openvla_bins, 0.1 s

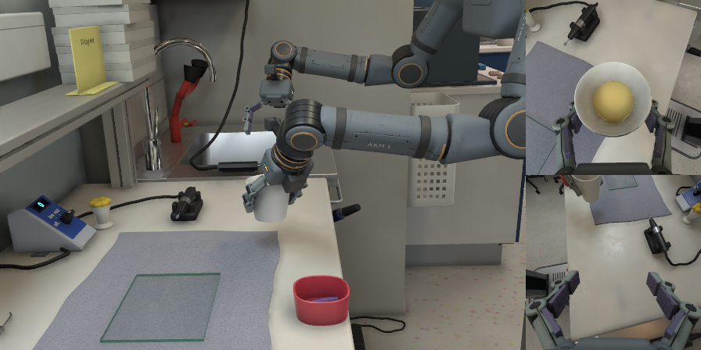R 17 -102 1356, -16 90 -40, -96 -4 28, 106. L 14 49 1062, -23 56 79, 91 -15 38, 76. Camera 462, -5 -95 -30

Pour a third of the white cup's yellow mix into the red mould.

128 128 128 128 128 128 254 135 133 111 123 122 126 165
